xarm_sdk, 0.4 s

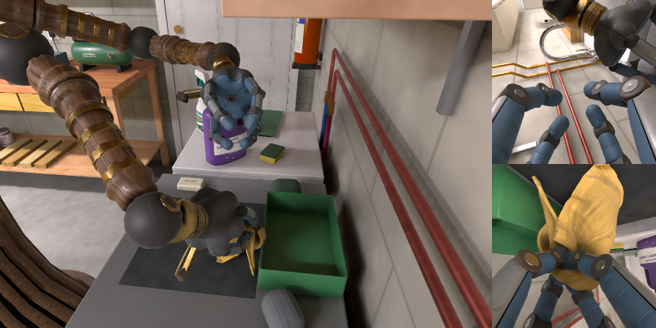R 865 55 131, 27 75 -61, -45 65 61, 7, tips 0 -26 185, 6 -13 177, -9 1 172, -14 -9 182. L 852 75 344, 37 -89 -27, -65 -4 -76, 42, tips 0 31 180, 25 -9 178, -7 -30 177, -26 11 180. Base. Camera 1007 -458 610, -21 82 -52, 97 25 0
right.set_servo_cartesian([864.6, 54.6, 131.3, 134.9, 30.8, -172.5])
right.set_gripper_position(32)
right.move_thumb(0.0, -26.0, 185.2)
right.move_index(6.0, -13.4, 177.5)
right.move_middle(-9.1, 1.0, 172.4)
right.move_ring(-14.4, -9.3, 182.3)
left.set_servo_cartesian([851.6, 74.6, 343.8, -109.4, -36.6, -145.6])
left.set_gripper_position(182)
left.move_thumb(0.0, 31.0, 180.1)
left.move_index(25.4, -8.9, 178.5)
left.move_middle(-7.5, -30.4, 177.2)
left.move_ring(-25.8, 10.9, 180.5)
base.move(0.0, 0.0, 0.0)

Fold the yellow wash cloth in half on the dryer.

right.set_servo_cartesian([865.1, 67.0, 153.4, 133.3, 33.7, -172.4])
right.set_gripper_position(2)
right.move_thumb(0.0, 17.1, 158.6)
right.move_index(-29.1, 0.0, 148.6)
right.move_middle(0.3, -23.5, 151.7)
right.move_ring(30.7, 0.4, 146.7)
left.set_servo_cartesian([849.7, 74.9, 345.6, -109.3, -36.5, -145.7])
left.set_gripper_position(207)
left.move_thumb(0.0, 33.6, 179.0)
left.move_index(32.1, -0.6, 178.5)
left.move_middle(-0.2, -33.5, 177.9)
left.move_ring(-31.8, 2.0, 179.1)
